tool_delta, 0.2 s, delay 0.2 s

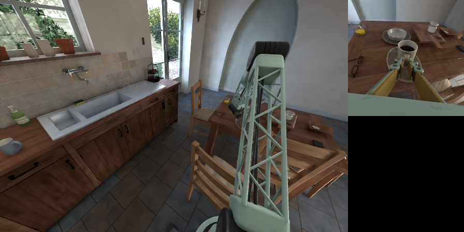R 716 671 949, 67 58 47, 57 0 -82, 13. Head -22 35. Camera 1594, 0 57 82, 100 0 0

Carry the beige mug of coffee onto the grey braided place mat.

R500500505500501500487 E499500
